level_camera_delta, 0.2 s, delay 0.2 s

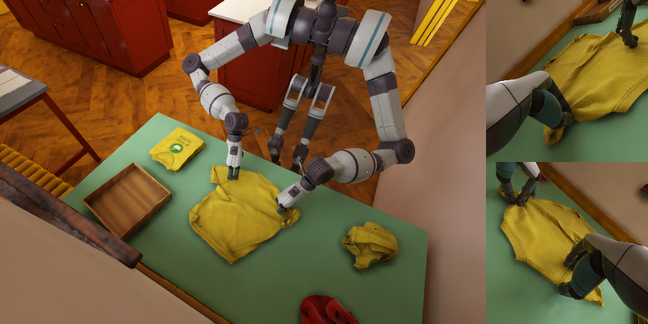R -11 953 614, 0 100 -1, -19 -1 -98, 41, tips 21 27 153, 30 88 154, 6 88 154. L 204 952 429, 0 100 -1, 81 1 59, 0, tips 19 -44 154, 26 -63 155, 6 -63 155. Base. Camera 974, 2 82 58, 100 -2 0

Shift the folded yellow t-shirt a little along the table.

R500503497500500500491t500505500i500496500m500495500 L501503499t505474491i503516494m500507496 B500500500
